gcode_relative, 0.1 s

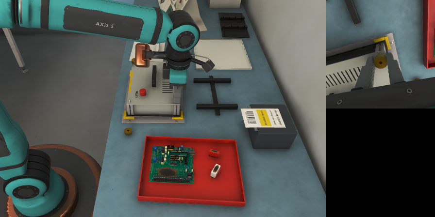R 553 181 85, 0 0 -100, 5 -100 0, 23. Camera 582 -466 671, -8 70 -70, 99 11 0

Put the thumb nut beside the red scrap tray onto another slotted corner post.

G91 G1 X-0.1 Y0.0 Z-2.6 A-0.1 B0.1 C-2.8 S0.0
